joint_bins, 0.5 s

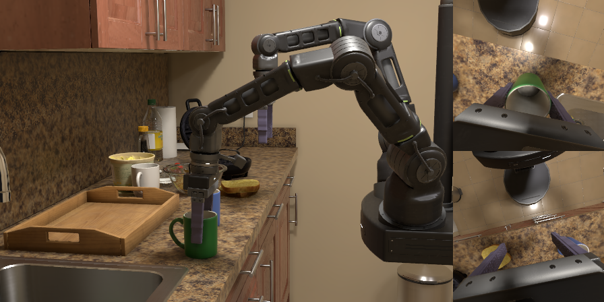R joints -46 15 -23 94 -13 80 27, 454 -84 223, 0 0 -100, 0 100 0, 110. L joints 24 26 16 92 -31 59 5, 548 336 54, 7 0 -100, 0 100 0, 78. Torso joints 575. Camera 223 1633 455, 20 -97 -16, -98 -20 -1

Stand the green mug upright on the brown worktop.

128 128 128 128 128 128 128 255 126 122 130 123 132 138 125 157 128
